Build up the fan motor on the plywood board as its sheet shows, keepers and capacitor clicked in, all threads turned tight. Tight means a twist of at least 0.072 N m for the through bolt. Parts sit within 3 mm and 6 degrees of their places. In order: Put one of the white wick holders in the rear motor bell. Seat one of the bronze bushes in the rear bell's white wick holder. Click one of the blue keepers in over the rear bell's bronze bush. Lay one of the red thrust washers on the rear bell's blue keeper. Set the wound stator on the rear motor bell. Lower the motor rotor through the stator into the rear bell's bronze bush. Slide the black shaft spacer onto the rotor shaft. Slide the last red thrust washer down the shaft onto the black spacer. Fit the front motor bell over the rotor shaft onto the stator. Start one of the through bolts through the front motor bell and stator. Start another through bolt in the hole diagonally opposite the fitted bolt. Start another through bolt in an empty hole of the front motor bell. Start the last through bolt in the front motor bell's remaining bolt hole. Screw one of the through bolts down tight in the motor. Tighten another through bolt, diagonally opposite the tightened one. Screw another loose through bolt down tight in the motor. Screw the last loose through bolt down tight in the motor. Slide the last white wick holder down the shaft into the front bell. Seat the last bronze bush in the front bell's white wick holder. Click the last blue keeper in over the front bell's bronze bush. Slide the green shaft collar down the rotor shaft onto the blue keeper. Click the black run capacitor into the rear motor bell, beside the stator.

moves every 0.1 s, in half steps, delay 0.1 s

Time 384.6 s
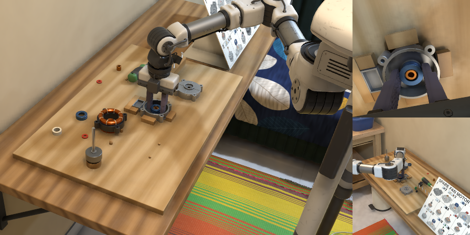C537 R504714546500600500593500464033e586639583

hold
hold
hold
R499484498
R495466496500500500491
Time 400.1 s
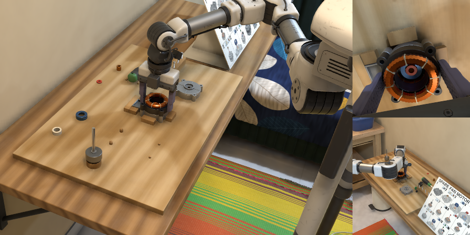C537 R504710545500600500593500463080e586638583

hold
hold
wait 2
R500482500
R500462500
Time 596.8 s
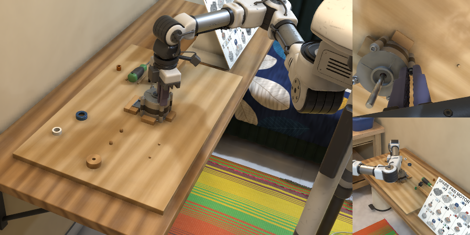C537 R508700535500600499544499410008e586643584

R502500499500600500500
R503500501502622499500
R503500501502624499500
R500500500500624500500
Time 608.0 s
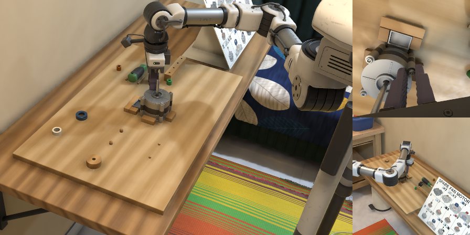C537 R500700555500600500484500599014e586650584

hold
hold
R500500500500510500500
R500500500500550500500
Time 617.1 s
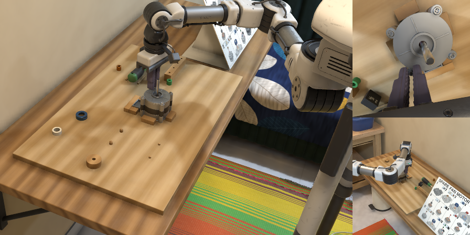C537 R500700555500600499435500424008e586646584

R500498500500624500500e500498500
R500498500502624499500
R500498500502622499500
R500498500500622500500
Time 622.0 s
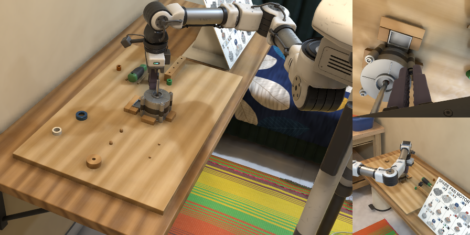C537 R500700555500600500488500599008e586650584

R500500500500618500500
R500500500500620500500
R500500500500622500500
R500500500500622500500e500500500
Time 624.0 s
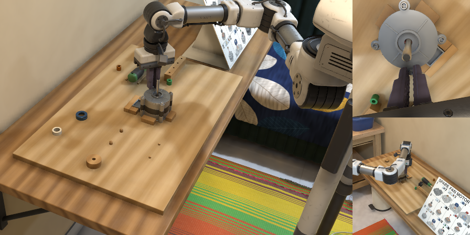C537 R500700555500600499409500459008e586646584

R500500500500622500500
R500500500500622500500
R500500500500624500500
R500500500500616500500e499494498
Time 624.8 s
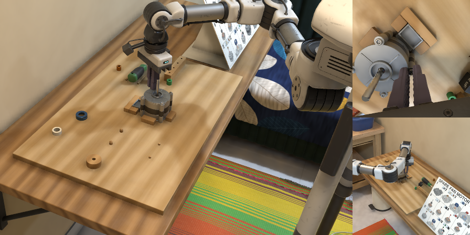C537 R500700555500600499439500579008e586643584

R500498500500498500510
R500498500500500500506
R500498500500500500500
hold
hold
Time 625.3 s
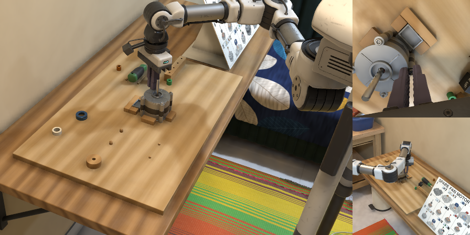C537 R500700555500600499439500579015e586643584

hold
R500502500500492500500
R500502500500450500500
R500500500500406500500
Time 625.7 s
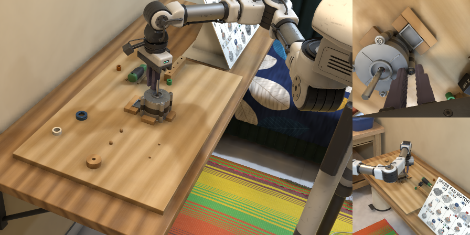C537 R500700555500600499434500575014e586643584

R500500500500382500500e498516501
R500500500500378500500
R500500500500378500500
R500500500500378500500
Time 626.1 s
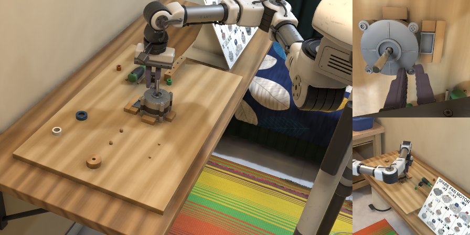C537 R500700555500600500400500501014e586645584

R499500498500378500500
R500500500500378500500
R500500500500378500500e500510500
R500500500498378501500
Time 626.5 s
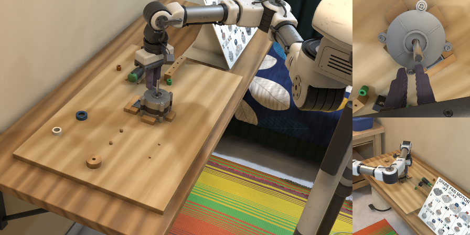C537 R500700555500600500436500423014e586646584

R500500500498378501500
R500498500500378500500
R502502499500376500500
R500502500500376500500
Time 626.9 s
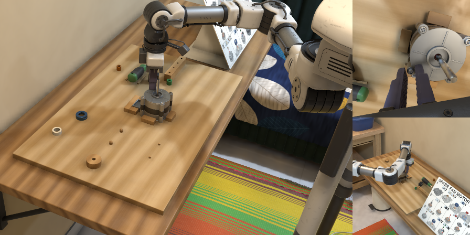C537 R500700555500600500520500402014e586647584

R500500500500378500500
R500500500500378500500
R500500500500378500500
R500500500500378500500
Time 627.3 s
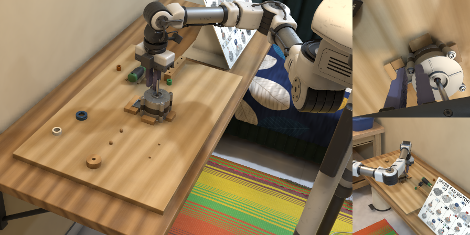C537 R500700555500600500589500454014e586648584

R500500500500378500500e498512501
R500500500500378500500
R500500500499378498500
R500502500499378498500
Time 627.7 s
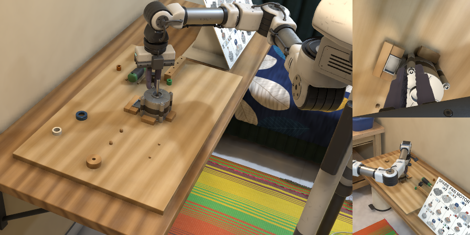C537 R500700555500600500592500540014e586649584

R500500500500378500500
R500500500500378500500
R500500500500378500500e501506502
R500500500500386500486
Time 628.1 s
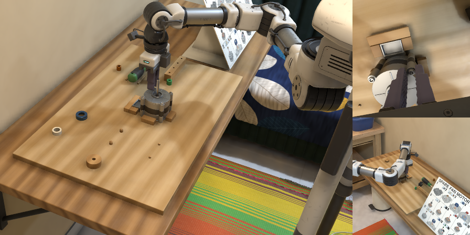C537 R500700555500600500526500596014e586649584

R500500500500426500500
hold
R500500500500496500500
hold
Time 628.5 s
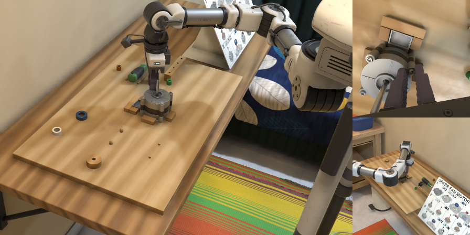C537 R500700555500600500483500599009e586650584

hold
R500500500500508500500
R500500500500550500500
R500500500500594500500
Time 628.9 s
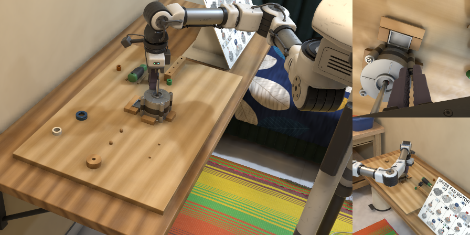C537 R500700555500600500489500599008e586650584

R500500500500616500500e501502502
R500500500500622500500
R500500500500622500500
R500500500500622500500
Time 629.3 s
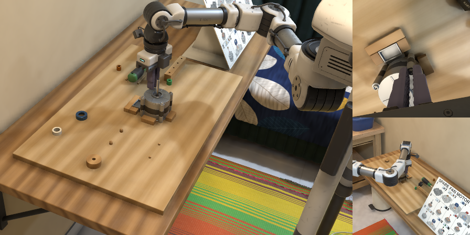C537 R500700555500600500567500575008e586650584

R500500500500622500500e500500500
R500500500500622500500
R500500500500622500500
R500500500500622500500
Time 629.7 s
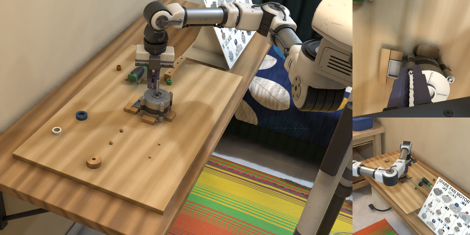C537 R500700555500600499600500496008e586649584

R500500500500624500500e500500500
R500500500502624499500
R500500500502622499500
R500500500500616500500
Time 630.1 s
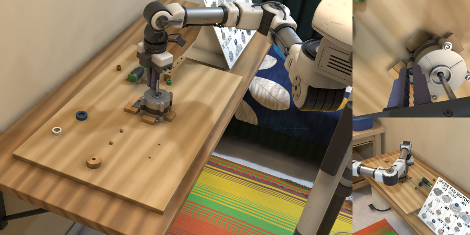C537 R500700555500600500559500419008e586648584

R500500500500590500500
R500500500500496500500
hold
hold
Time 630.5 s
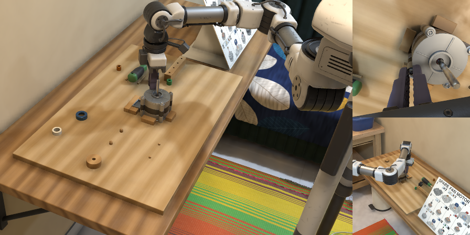C537 R500700555500600500531500405008e586647584

hold
hold
R500500500500548500500
R500500500500598500500
R500500500500622500500e500500500
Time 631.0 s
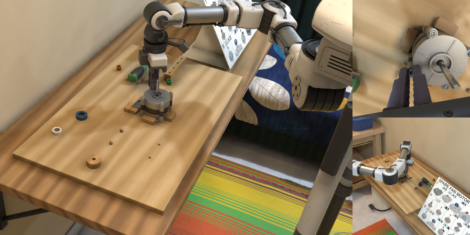C537 R500700555500600500521500402008e586647584

R500500500500624500500
R500500500502624499500
R500500500502624499500
R500500500500624500500
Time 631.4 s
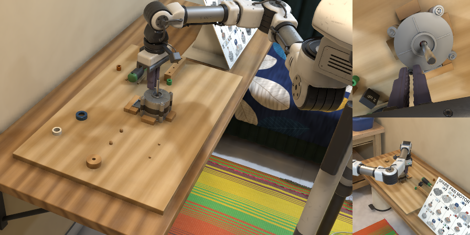C537 R500700555500600500437500422008e586646584

R500500500500616500500
R500500500500574500500
R500500500500530500500
hold
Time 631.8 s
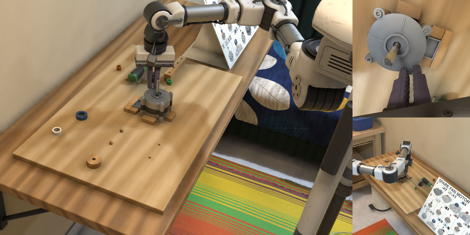C537 R500700555500600500401500486008e586644584

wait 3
R500502500
hold
hold
R500502500500500500510
R500502500500500500509
hold
hold
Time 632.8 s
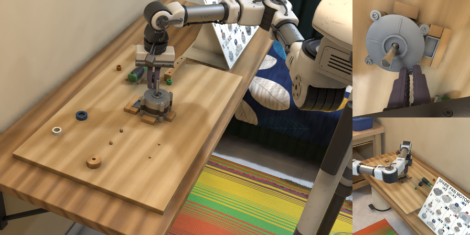C537 R500700555500600500401500489013e586644584

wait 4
R500500500500500500504
hold
R500498500500490500500
R500492500500474500500
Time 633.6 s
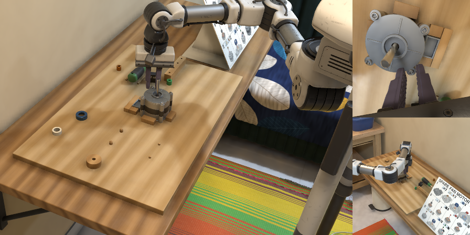C537 R500700555500600500401500488021e586644584

R500484500500460500500
R501480502500456500500e500502500
R505482504500456500500
R508488507500458500500
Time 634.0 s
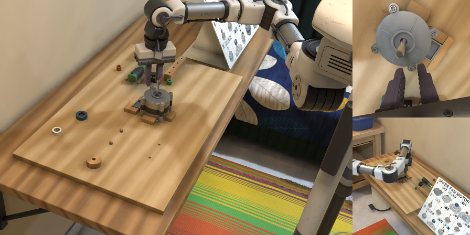C537 R500697556500600500408500461021e586644584

R514494508500458500500
R518500508500456500500
R523500508500456500500
R528500505500456500500
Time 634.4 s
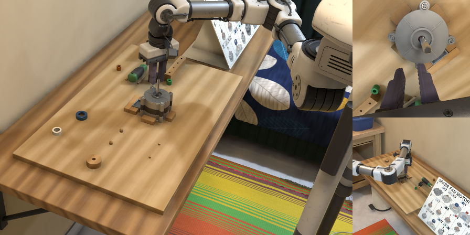C537 R503696557500600500425500434021e589644584

R531500498500458500500
R532500491500458500500
R529500486500456500500
R526500481499456498500
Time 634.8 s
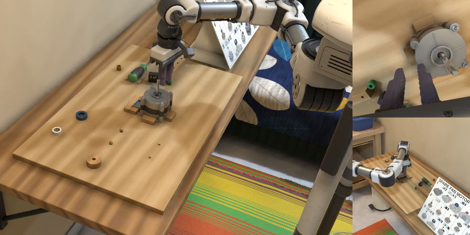C537 R510696556500600500449500414021e595645585

R519500477499456498500
R514500476500458500500
R509502479500458500500
R504502484500456500500e498514501
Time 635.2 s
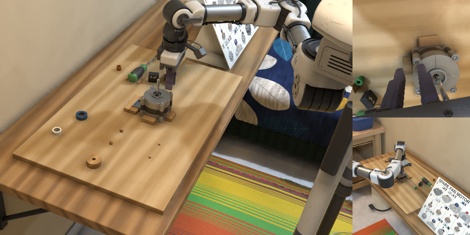C537 R514696552500600500479500402021e598645585

R503504489500456500500e496516500
R500508493499458498500e498508501
R501512497500458500500e497508499
R499518498500456500500
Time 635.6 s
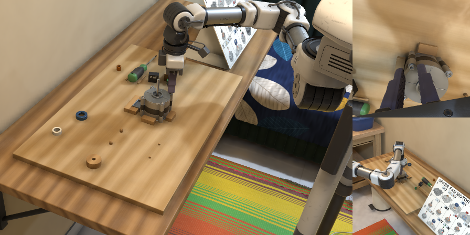C537 R514697550500600500510500401021e597647585

R500516500500456500500
R502514499500458500500
R500508500500468500480
R500504500500484500500
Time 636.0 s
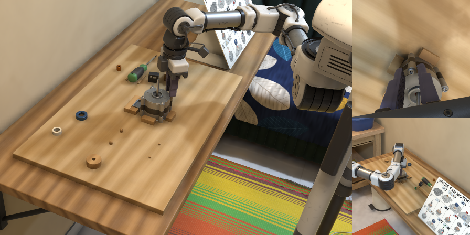C537 R514700550500600500541500409021e597649585

hold
hold
hold
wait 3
R498502501500524500500
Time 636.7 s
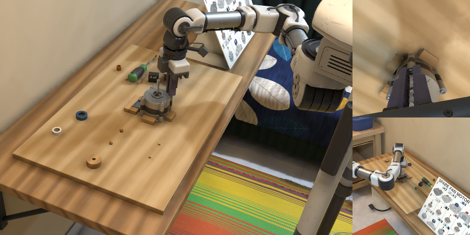C537 R514700549500600500544500410008e597650585

R498502501500546500500
R501502502500558500500
R500500500500480500500
hold
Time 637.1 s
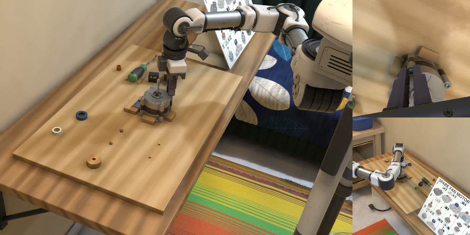C537 R514700549500600500520500402008e597649585

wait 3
R500500500500500500510
R500500500500500500508
hold
hold
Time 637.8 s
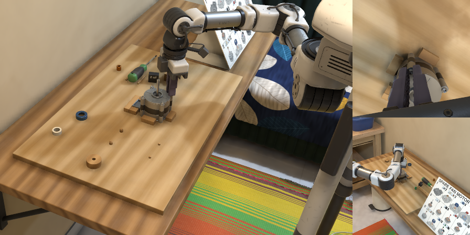C537 R514700549500600500538500408008e597649585

hold
hold
hold
hold
R500478500
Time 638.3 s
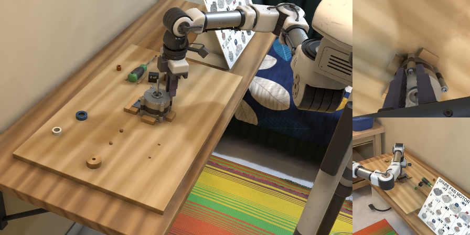C537 R514700549500600500538500408016e597649585

R500454500500500500524
R496436498
R487428494500496500500
R466420485500490500500e462432490
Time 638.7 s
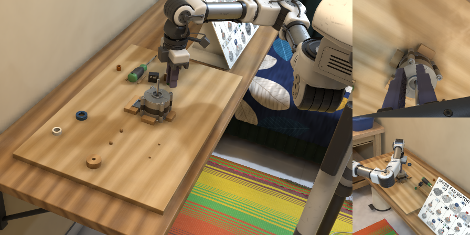C537 R514690549500600500539500408025e597645585

R443422473500484500500e437426483
R413454458500474500500
R394498448500468500500
R386528446500466500500
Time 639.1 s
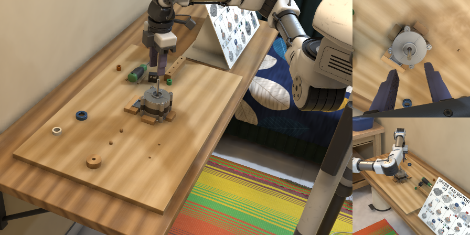C537 R500678542500600500552500415040e584633582

R386540446501466502500
R387544448501466502500
R387546448500466500500
R386546446501468502500
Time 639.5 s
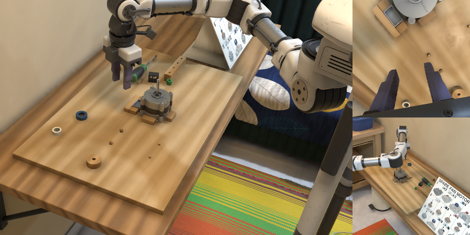C537 R476685531501600500571500430040e559636573

R387544445501468502500
R388544447501466502500
R392544449501466502500
R408540456499468503500
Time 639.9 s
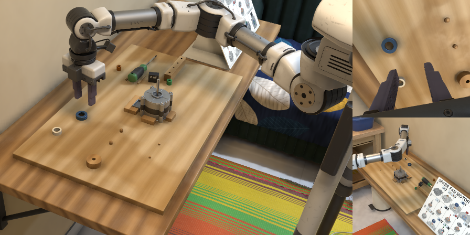C537 R452694519501600500586499449040e537640558

R427538466501472502500
R449538479501482502500
R464542486
R481546495
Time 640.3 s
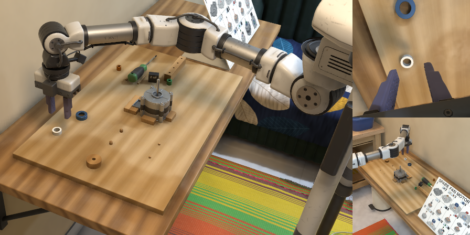C537 R438702512501600500593499464040e524644542

R489544497
R495528499
hold
hold
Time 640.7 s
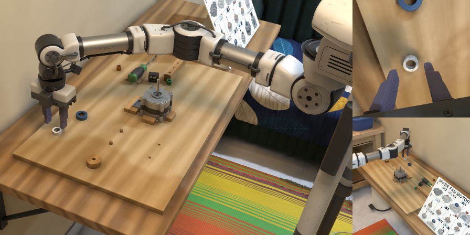C537 R436709512500600500593500464040e522649539

R501500502
hold
hold
R500514500e500516500
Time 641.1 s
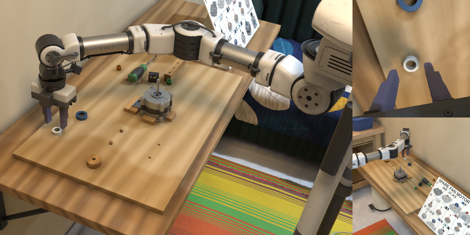C537 R436709512500600500593500464040e523649539

R501526502
R499532503
R499524503
hold
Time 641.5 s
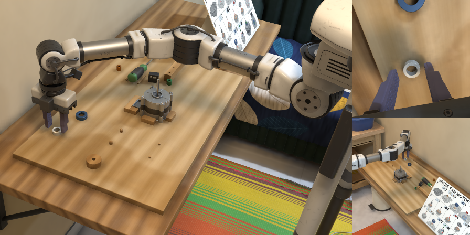C537 R436714512500600500593500464040e523652540

hold
R500502500
R500500500500500500460
hold
hold
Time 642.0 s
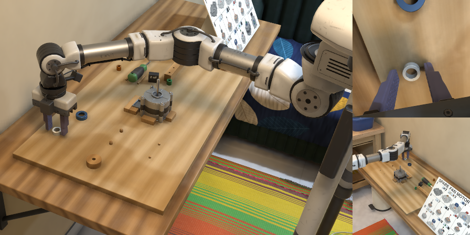C537 R436715512500600500593500464040e523653540

hold
hold
hold
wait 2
R505480501
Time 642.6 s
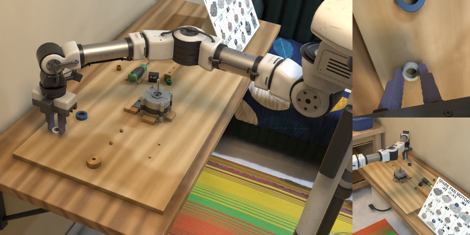C537 R436715512500600500593500464025e523653540

R512458505
R527446515
R545448522
R570450533
